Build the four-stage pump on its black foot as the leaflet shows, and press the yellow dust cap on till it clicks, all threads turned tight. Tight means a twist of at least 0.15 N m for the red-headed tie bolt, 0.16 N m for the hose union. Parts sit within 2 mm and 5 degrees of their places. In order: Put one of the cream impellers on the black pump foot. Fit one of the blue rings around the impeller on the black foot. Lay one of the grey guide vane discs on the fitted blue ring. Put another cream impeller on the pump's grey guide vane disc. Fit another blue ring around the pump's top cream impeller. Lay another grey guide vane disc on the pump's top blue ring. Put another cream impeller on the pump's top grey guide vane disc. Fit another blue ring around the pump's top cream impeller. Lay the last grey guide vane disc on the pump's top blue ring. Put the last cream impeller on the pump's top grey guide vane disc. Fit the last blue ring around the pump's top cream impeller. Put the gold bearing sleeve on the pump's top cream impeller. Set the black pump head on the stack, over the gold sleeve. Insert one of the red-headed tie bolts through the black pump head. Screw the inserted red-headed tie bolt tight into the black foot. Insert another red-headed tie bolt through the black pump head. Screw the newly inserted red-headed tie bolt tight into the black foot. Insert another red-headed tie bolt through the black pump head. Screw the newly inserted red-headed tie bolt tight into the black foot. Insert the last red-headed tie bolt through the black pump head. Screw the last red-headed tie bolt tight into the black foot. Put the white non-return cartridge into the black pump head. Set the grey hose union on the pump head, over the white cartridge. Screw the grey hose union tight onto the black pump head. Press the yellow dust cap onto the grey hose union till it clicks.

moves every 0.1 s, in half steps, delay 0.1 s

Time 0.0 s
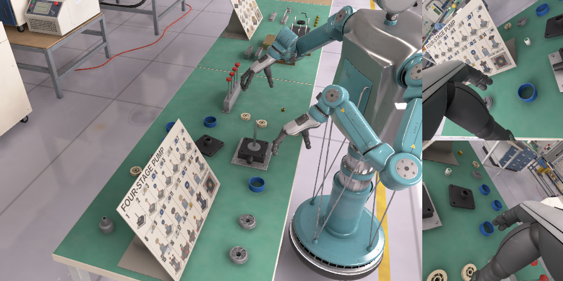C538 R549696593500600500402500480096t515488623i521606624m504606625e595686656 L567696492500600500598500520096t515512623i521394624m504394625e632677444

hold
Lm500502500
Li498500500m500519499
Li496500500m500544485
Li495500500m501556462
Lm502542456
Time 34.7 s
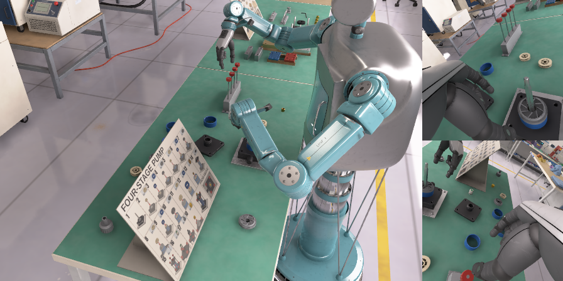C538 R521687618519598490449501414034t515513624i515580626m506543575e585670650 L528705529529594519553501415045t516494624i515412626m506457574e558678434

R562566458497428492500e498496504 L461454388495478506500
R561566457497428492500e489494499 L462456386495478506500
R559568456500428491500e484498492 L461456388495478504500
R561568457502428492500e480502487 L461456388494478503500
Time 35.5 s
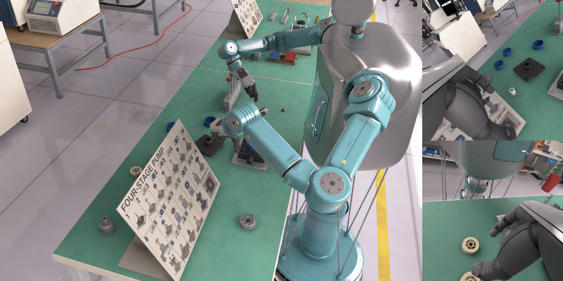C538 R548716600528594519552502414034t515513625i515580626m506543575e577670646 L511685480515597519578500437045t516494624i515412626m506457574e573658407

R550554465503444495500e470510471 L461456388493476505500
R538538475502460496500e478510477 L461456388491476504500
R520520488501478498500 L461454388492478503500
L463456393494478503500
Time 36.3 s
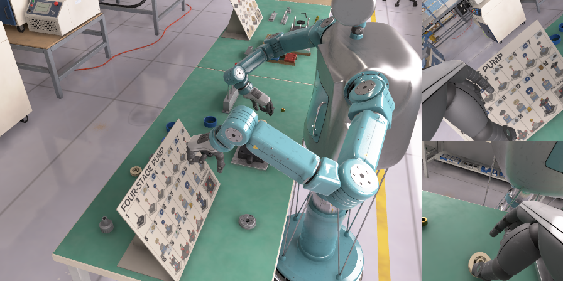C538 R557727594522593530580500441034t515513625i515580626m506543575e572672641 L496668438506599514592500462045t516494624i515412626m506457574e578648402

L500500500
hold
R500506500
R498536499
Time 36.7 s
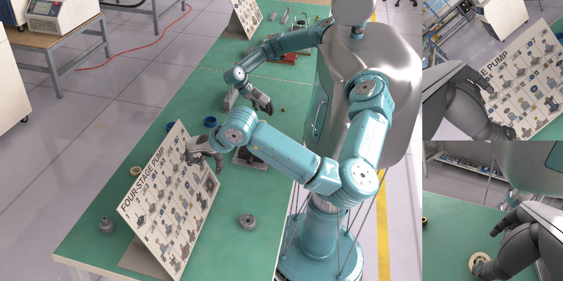C538 R557727594522593530580500440034t515513625i515580626m506543575e572672641 L496668438505599513592501462045t516494624i515412626m506457574e578648402

R497566496
R499570497
R500556500
R500532500
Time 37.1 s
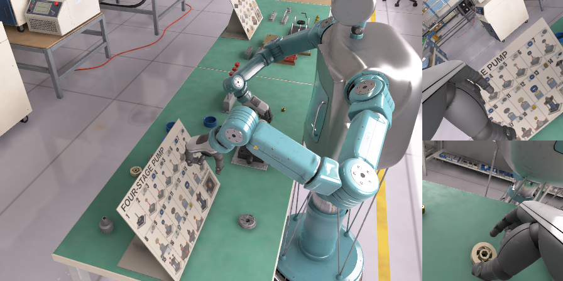C538 R557739594523593530580500440034t515513625i515580626m506543575e572677637 L496668438505599513592501462045t516494624i515412626m506457574e578648402

hold
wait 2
Rt499505500i500495500
hold
hold
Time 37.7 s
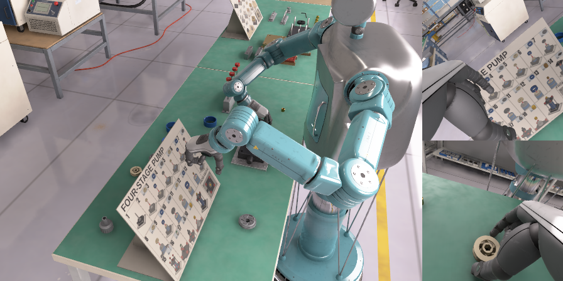C538 R557741593522593530580500440033t516513625i516579626m506543575e572677637 L496668438505599513592501462045t516494624i515412626m506457574e578648402

Rt499505500i500495500
Ri500495500
Ri500495500
Rt498505500i499495500
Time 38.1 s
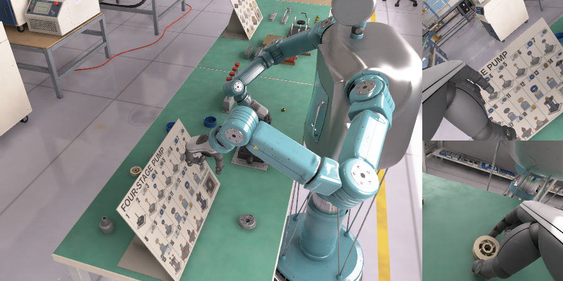C538 R557741593522593530580500441027t517517625i516574626m506543575e572677637 L496668438505599513592501462045t516494624i515412626m506457574e578648402

Rt498505500i499494500
Rt498506499
Rt499502499i500497499
R499502502t500508498i501491498m500500498
R499498502t501513497i502485496m500500497
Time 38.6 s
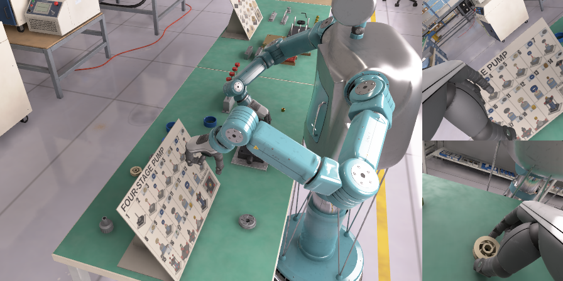C538 R557741593522593530580500441024t516519625i515573626m506543575e572677637 L496668438505599513592501462045t516494624i515412626m506457574e578648402

R500484500t501517497i502482496
R500466500t500514498i501486497m500500497
R498440495500504500500t500509499i500491499m500500497
R494416486500510500500t500507499i500493499m500500497
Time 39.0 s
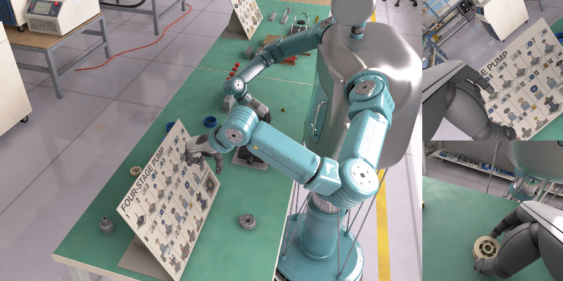C538 R557736593522593530580500440023t516519624i515571625m506543571e572675639 L496668438505599513592501462045t516494624i515412626m506457574e578648402

R491396473501518498500t500508499i501492499m500500497
R491386461501524498500t501510498i502490498m500500497e479462510
R489380456500528500500t501512498i502488497m500500497
R487380455498530499500t501513498i502486497m500500497
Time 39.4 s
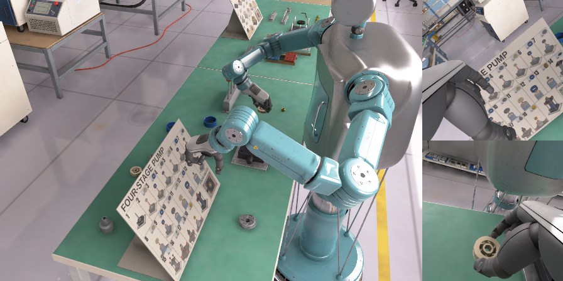C538 R555713587526593527571501429023t516520624i515572626m506543567e569667641 L496668438505599513592501462045t516494624i515412626m506457574e578648402

R485386447499532497500t501515497i502485496m500500497
R482400434499532497500t501517496i502484496m500501498
R475438408500530500500m500501498
R469480387500530500500
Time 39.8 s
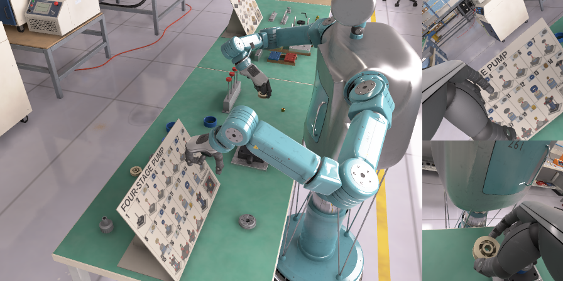C538 R552691574531593520553501415023t516520624i516571625m506544564e561662636 L496668438505599513592501462045t516494624i515412626m506457574e578648402

R466512379498530499500t501516497e454512429
R469528382498528499500e463514431
R475530404500524500500
R483526433499518502500
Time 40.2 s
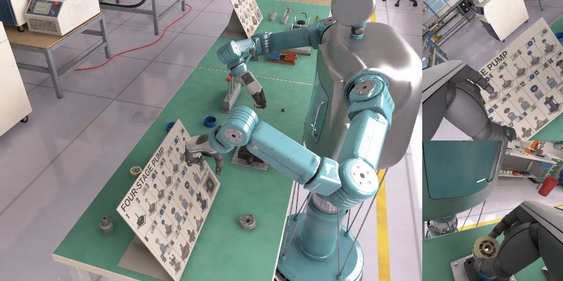C538 R545693549535593514535501406023t516520624i516571625m506544563e552665621 L496668438505599513592501462045t516494624i515412626m506457574e578648402

R492516464 L500500500
R497508489497504501500
R498502499t501514497i501487497m500501500
Rt501509499i500492499
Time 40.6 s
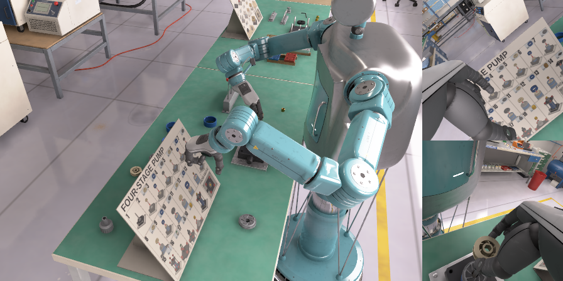C538 R544696542536593511529500404023t516520624i516571625m506545563e552666619 L496668438505599513592501462045t516494624i515412626m506457574e578648402

Rt501507499i500493499
R497504496
R496510495499498502500
R496522495
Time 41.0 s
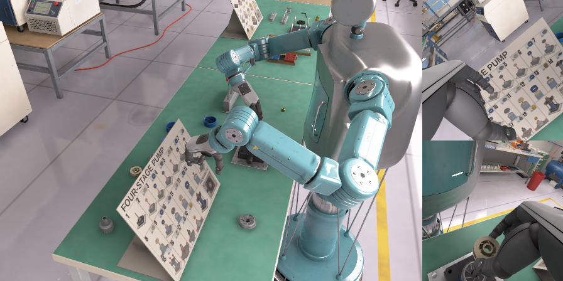C538 R543696542535593511529500404024t517519624i515572625m506545563e551667618 L496668438505599513592501462045t516494624i515412626m506457574e578648402

R498534499
R500552500
R500566500
R500574500
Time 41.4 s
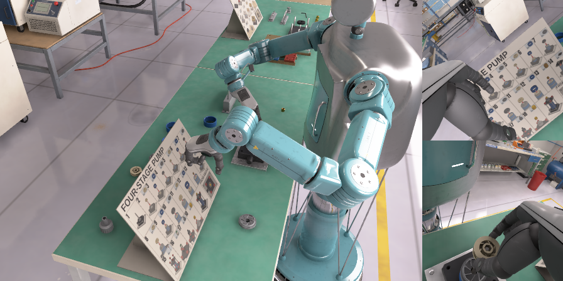C538 R543705541535593511529500404024t517519624i515572625m506545563e554671618 L496668438505599513592501462045t516494624i515412626m506457574e578648402

R500572500
R500560500
R500542500
R500528500t499508499m500499501
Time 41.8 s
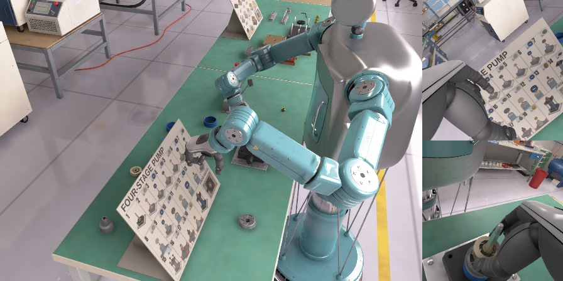C538 R543719541535593511529500404024t517519624i515572625m506545563e556677616 L496668438505599513592501462045t516494624i515412626m506457574e578648402

R500518500
R500508500
hold
Rt499509498i501491498
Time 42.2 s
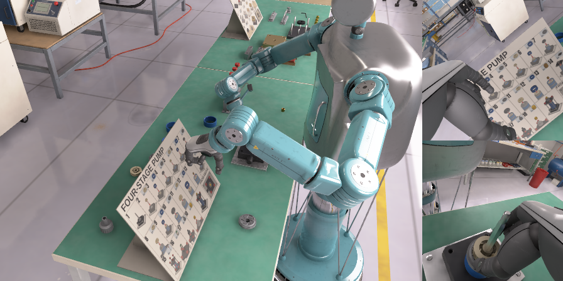C538 R543722541535593510529500404024t516519624i515571625m506545563e557677616 L496668438505599513592501462045t516494624i515412626m506457574e578648402

Rt499511498i501489498m500501499
Rt499509499i501491499
R500502500t500503500i501497500m501500500
Rt500499500i500501500m500499501
Rt500499500i500502500
R500502500t500498500i500502500
Rt500498500i500503500
Rt500494500i500507500m500500501
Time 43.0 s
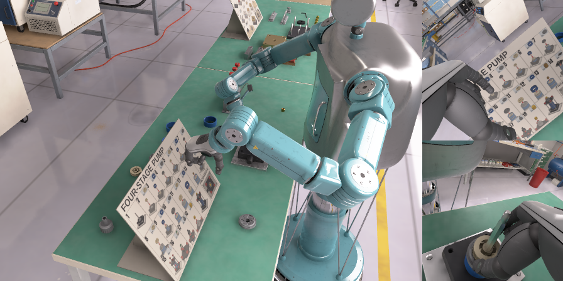C538 R543723541535593510529500404027t517517624i515574626m506544564e557678616 L496668438505599513592501462045t516494624i515412626m506457574e578648402

R500498500t499490500i500511500m500499505
R498492499t499490500i500511500m500499507
R490482497t499494500m500499507
R480468494m500500505
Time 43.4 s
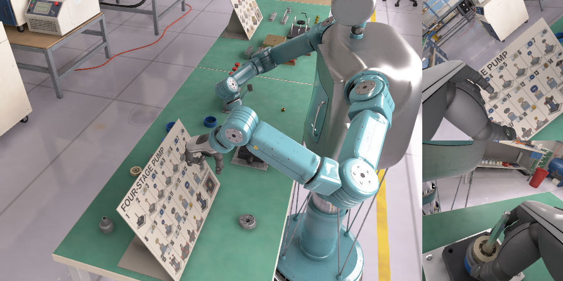C538 R542721541535593511529500404041t516507625i515585626m506543569e556677616 L496668438505599513592501462045t516494624i515412626m506457574e578648402

R463448490m500501503
R445432485500502500500m500501502
R430432491500512500500e466454478
R421446504500526500500m500500501e476458494
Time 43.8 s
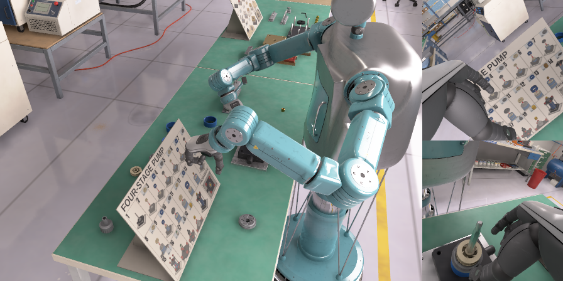C538 R533710539535593510528500404044t515506624i515587626m506544574e550669611 L496668438505599513592501462045t516494624i515412626m506457574e578648402

R422476525500546500500
R426506543500560500500
R428522553500568500500
R429526554500570500500
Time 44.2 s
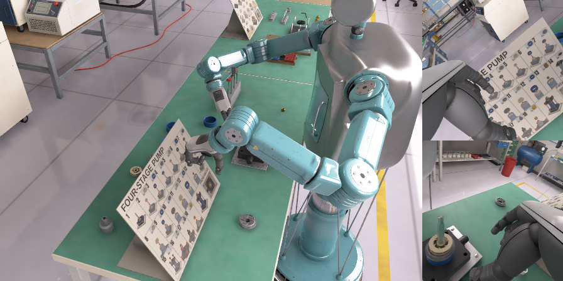C538 R517706545537593497492500400044t515506624i515587626m506544574e552668618 L496668438505599513592501462045t516494624i515412626m506457574e578648402

R430524552500568500500
R430524552499568502500
R432524553499568502500
R432524553500568500500e523500534
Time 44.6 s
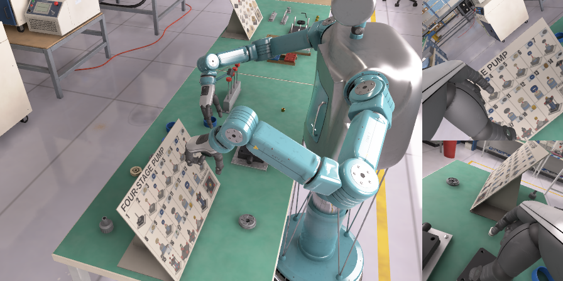C538 R501711555531593479444500417044t515506624i515587626m506544574e558670627 L496668438505599513592501462045t516494624i515412626m506457574e578648402

R433524551502570501500
R431524550502570501500
R435524547499568502500
R434524549499568502500
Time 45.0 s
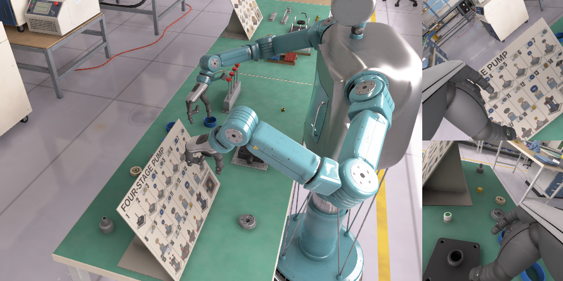C538 R486716566517593466410500456044t515506625i515587626m506544574e561670631 L496668438505599513592501462045t516494624i515412626m506457574e578648402

R434526549502568501500
R433526546502570501500
R432524544501570503500
R435522543499566502500
